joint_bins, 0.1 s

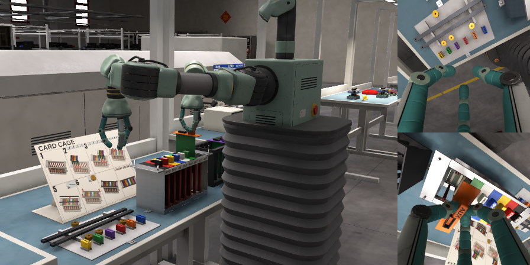R joints 81 23 -76 110 -140 127 131, 445 -53 287, 3 3 -100, 0 100 3, 6, tips 0 -17 144, 4 6 143, -5 6 142. L joints 106 74 -101 113 -121 112 -87, 409 409 315, 0 0 -100, 1 -100 0, 34, tips 0 25 147, 21 -12 147, -22 -12 147. Torso joints 449. Base. Camera -562 1376 627, 55 -81 -20, -83 -56 2

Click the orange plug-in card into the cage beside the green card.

121 128 125 126 123 122 129 86 128 128 128 128 128 128 128 128 128 128 128 128 127 128 128 128 61 128 128 128 128 128 128 128 128 128 128 128 128 128
